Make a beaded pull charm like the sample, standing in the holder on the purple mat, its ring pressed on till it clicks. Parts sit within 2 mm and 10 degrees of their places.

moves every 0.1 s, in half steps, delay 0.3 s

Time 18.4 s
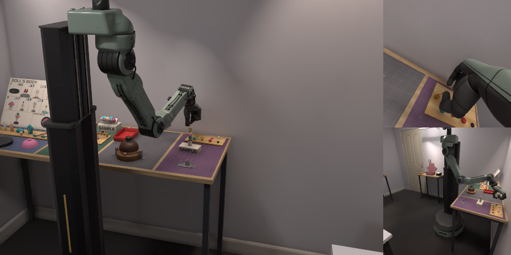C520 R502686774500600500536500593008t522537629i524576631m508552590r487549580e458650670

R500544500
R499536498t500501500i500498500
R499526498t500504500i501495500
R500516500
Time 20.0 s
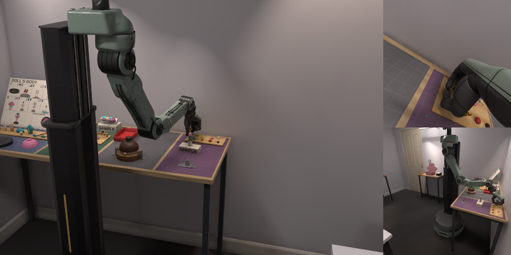C520 R502702774500600500536500593000t522541629i525567630m508552588r487549579e457652668

Rm500500497r500501497
hold
R500498500t501503499
R500482500i501497498
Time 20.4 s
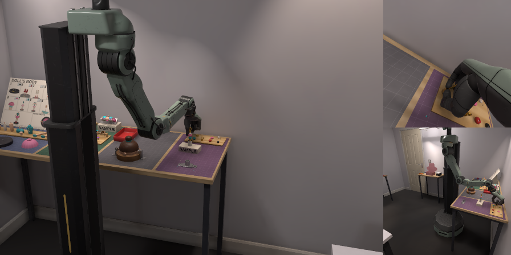C520 R502701774500600500536500593000t522542628i525567631m508552583r487549574e457652668

R500462497t500502499i500498499
R507444487t500502499
R518436468
R533456441500500500500r500500501
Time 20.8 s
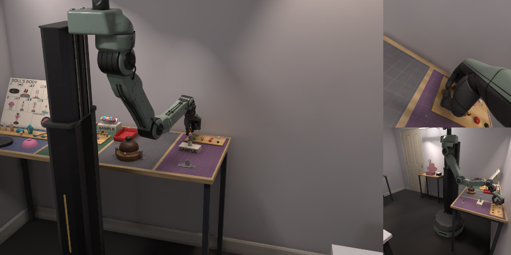C520 R502701774500600500536500593000t522542629i525567631m508552582r487550572e457652668

R547484417
R553498405t501503498i501497498r500500499
R553500402i501496498m500501498
R548500402t501504498r500501497
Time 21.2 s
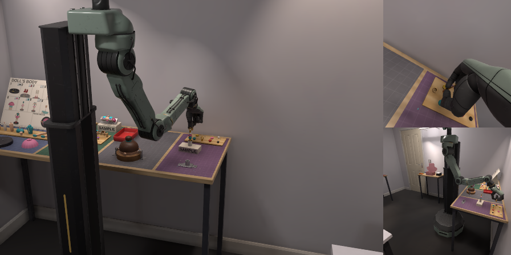C520 R506688767500600500536499593000t522542629i524567631m508552581r487550572e458653665

R541500400m500501497
R530498395498502501500t500505498m500501497r500501497
R519498394
R503498394m500500498r500501498
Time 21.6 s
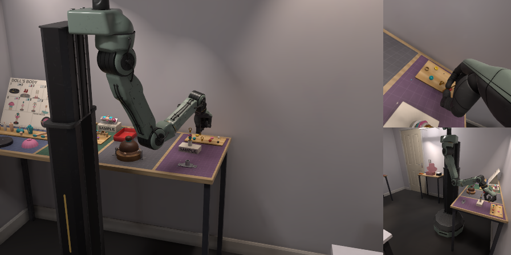C520 R516688749500600501536499593000t523542629i525567631m508553580r487550572e459658652

R487500393
R474500396
R464500399
R455498401
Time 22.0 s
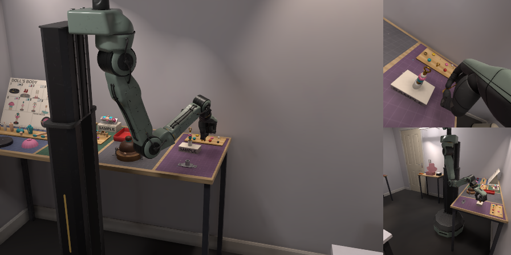C520 R521687723500600501537499593000t522542629i525567631m508554577r487551568e455663640

R452500403
R454500409
R459502418
R469508441498502501500
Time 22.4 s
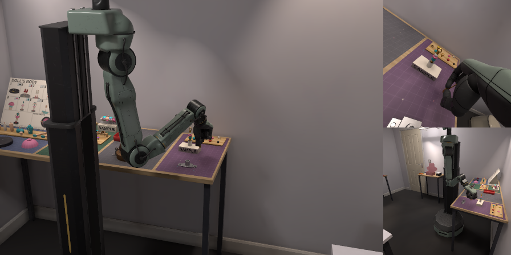C520 R514687700500600501537499593000t522542629i525567631m508554576r487552568e443667626

R479514463
R491514482t501504498
R498512494t501502499i500498499m500500501r500499501
Rm500499503r500499503
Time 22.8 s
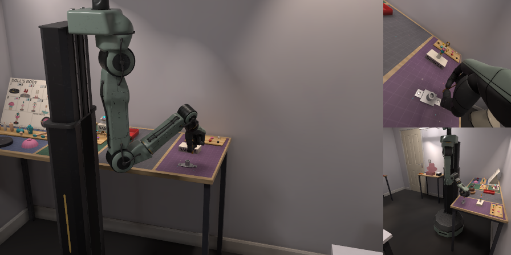C520 R506687684500600501537499593000t522542629i525567631m508554576r487552568e429668618

Rm500499504r500499504
Rm500499504r500499503
hold
hold
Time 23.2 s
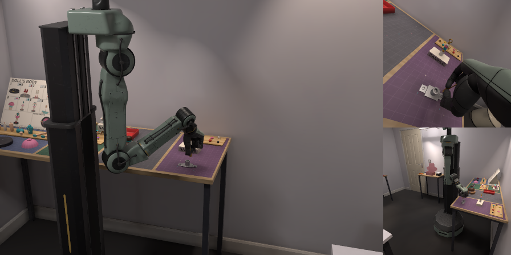C520 R504689681500600501538499593000t523542629i525567631m508554577r487551568e426668616

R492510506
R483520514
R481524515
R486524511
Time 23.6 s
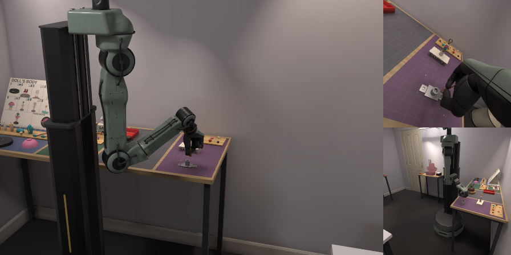C520 R504689681500600500538500593000t523542629i525567631m508552581r487550572e427668616

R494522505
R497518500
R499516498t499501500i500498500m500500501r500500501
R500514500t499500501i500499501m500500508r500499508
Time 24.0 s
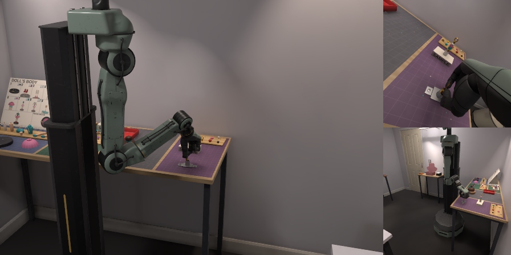C520 R500695684500600500538500593000t523543628i525566630m508552581r487550572e424667614

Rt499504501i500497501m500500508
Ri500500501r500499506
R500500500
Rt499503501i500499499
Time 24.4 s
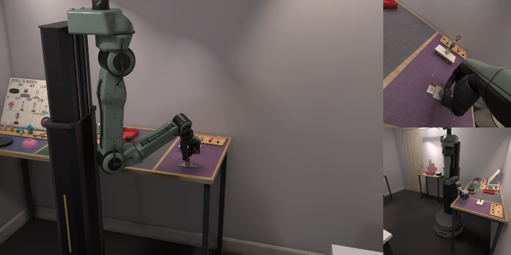C520 R500698684500600501538500593000t523546627i525565631m508552585r487549576e422667613

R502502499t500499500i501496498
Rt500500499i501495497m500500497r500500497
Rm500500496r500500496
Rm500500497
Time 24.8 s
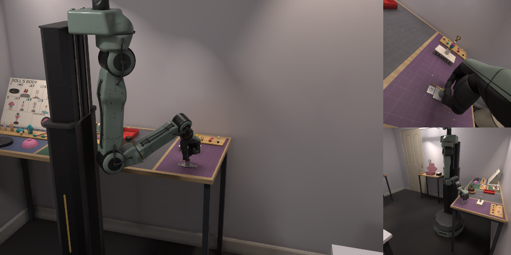C520 R500697684500600500538500593000t522549628i525566632m508552589r487548580e422667613

R502494499t500499500i500499499r500500499
R502484499t500495501i499505500m500500502r500500502
R507478499t500490502i499511500m500500503r500500503
R513478497t500491501i499512500r500500503
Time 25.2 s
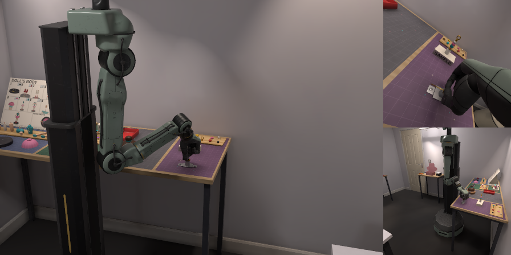C520 R500698684500600500538500593000t523548627i525563630m508552586r487548576e422667613

R513484497500498500500m500500502
R509492498t500497500i499503500
R504496499
hold
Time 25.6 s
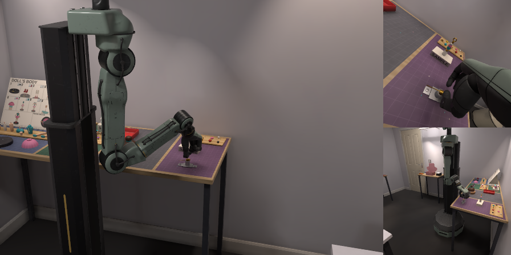C520 R502693683500600501538500593005t522539628i524574630m508552588r487548579e424667615

hold
hold
hold
hold
hold
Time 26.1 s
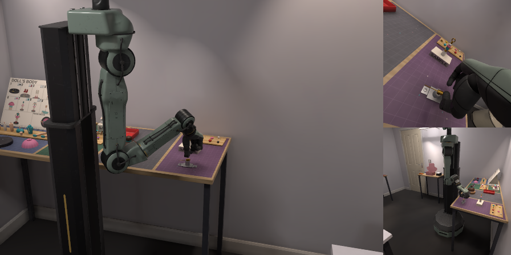C520 R503692683500600501537500593008t522537629i524576630m508552589r487548579e426668616

R497512500
R497522500
R499526498
R499524498t500502500i500499500
R499520498t500505500i501495500
R497516500
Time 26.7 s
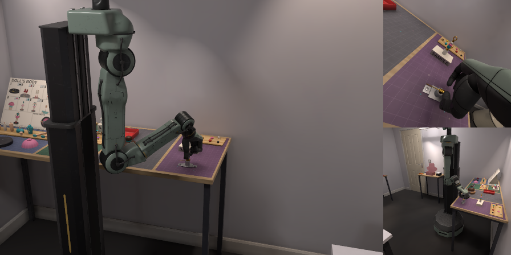C520 R502695683500600500537500593008t522537629i524576630m508552589r487548579e425667615

R500508500i501495500
Rt500502500i500497500
Rt500502500
Rt500498500
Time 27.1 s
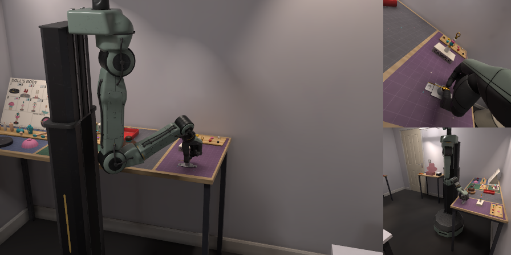C520 R502700683500600500537500593001t522541629i524571630m508552589r487548579e423667614

Rt500500499i500497499m500500498r500500498
Rt500502498i501496498m500500496r500500496
hold
Rt500503499i501495498m500500496r500500496
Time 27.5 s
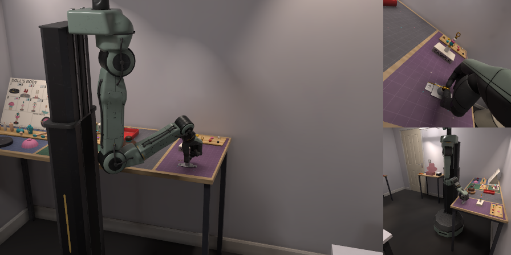C520 R502700683500600501537500593001t522541629i524570631m508552589r487548579e423667614

Rm500500496r500500497
Rm500500496r500500497
Rm500500496r500501497
R499492498m500500496r500501497
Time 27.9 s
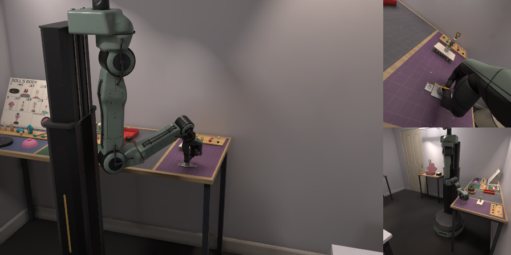C520 R502700683500600500537500593000t522543628i525570631m508552585r487548575e423667614

R497484500r500501497
R495484507500500503500t501504499i501496498m500500497r500501497
R490488516502500506500m500501497
R478496527505500509500r500501498
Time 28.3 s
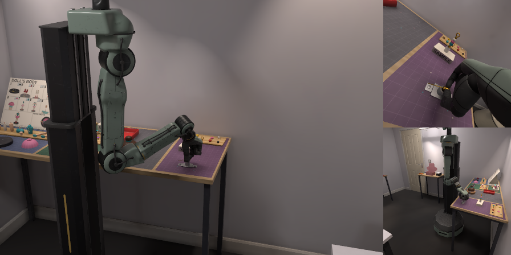C520 R502699683500600500537500593000t522542628i525568630m508552579r487549571e423667614

R470506536505500513500i500496498m500501499r499502499
R466510542505500516500
R466508542506500518500
R468510540508500517500
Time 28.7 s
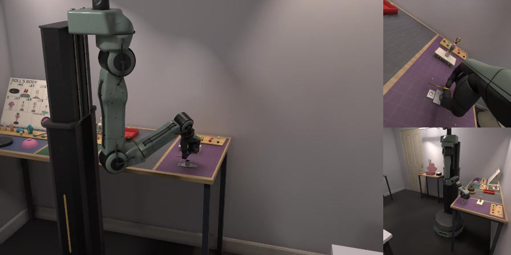C520 R498697687494600502537500593000t523543628i525568630m508553576r487551568e424667615

R472516535508500517500
R480524523
R490532513502500503500
R495530504
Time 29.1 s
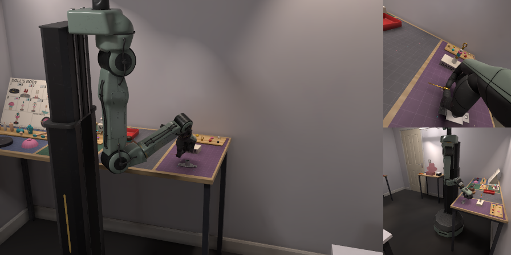C520 R490699697482598507537500593000t523543628i525568630m508554576r486552568e426668615

R500520500
R502512499
R500508500t500503499i500497499
Rt500501500i500499500
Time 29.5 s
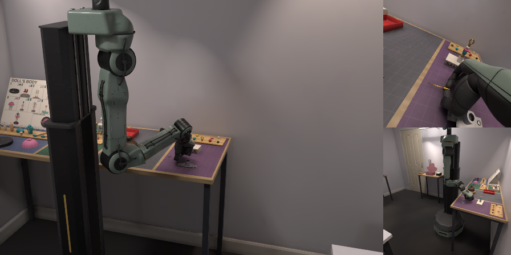C520 R488705699479597508537500593000t523543628i525568630m508554576r486552568e426668615

Rt500499500i500501500
hold
Rt500499500
Rt500499500i500501500
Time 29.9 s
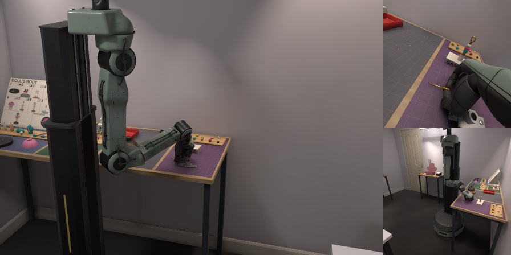C520 R488707699479597508537500593000t522542629i524568631m508554576r486552568e425667614

Rt500497500i499503500
Rt500493500i499507500m500499504r500498503
Rt500495500m500499508r501497507
Rt500498500m500498509r501497508
